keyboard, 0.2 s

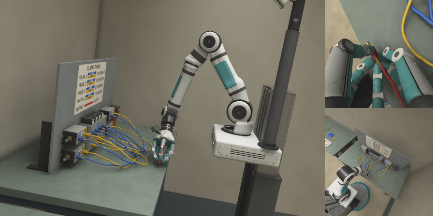R 71 536 1515, -7 78 -62, 9 62 78, 16, tips 0 -28 145, 12 -6 146, 7 6 146, -8 6 146, -13 -6 146. Base. Camera 565, 3 19 98, 99 -15 0

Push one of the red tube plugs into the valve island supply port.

> a1 r4 k3 x15
